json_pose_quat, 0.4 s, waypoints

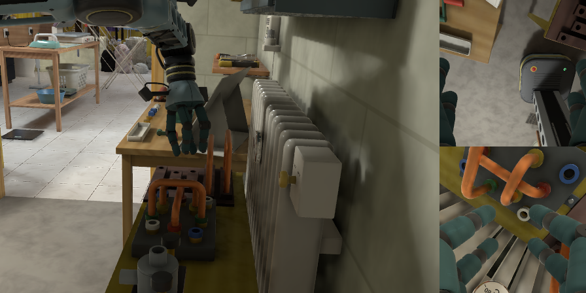R 501 -128 858, 7 -37 -93, -18 91 -37, 29, tips 19 -23 131, 19 23 131, -19 23 131, -19 -23 131. L 513 289 1038, 0 0 -100, 0 -100 0, 112, tips 19 66 131, 19 -66 131, -19 -66 131, -19 66 131. Base. Camera 312 -932 1119, 29 91 -30, 96 -28 6
{"right": {"position": [0.501, -0.128, 0.858], "rotation": [0.016, -0.097, 0.977, -0.190], "gripper": 0.029, "thumb": [0.019, -0.023, 0.131], "index": [0.019, 0.023, 0.131], "middle": [-0.019, 0.023, 0.131], "ring": [-0.019, -0.023, 0.131]}, "left": {"position": [0.513, 0.289, 1.038], "rotation": [0.000, 1.000, 0.000, -0.001], "gripper": 0.112, "thumb": [0.019, 0.066, 0.131], "index": [0.019, -0.066, 0.131], "middle": [-0.019, -0.066, 0.131], "ring": [-0.019, 0.066, 0.131]}, "base": [0.000, 0.000, 0.000]}

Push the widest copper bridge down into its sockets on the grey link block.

{"right": {"position": [0.541, -0.047, 0.856], "rotation": [0.069, -0.355, 0.916, -0.175], "gripper": 0.028, "thumb": [0.019, -0.022, 0.131], "index": [0.019, 0.022, 0.131], "middle": [-0.019, 0.022, 0.131], "ring": [-0.019, -0.022, 0.131]}, "left": {"rotation": [0.000, 1.000, 0.000, -0.002]}}
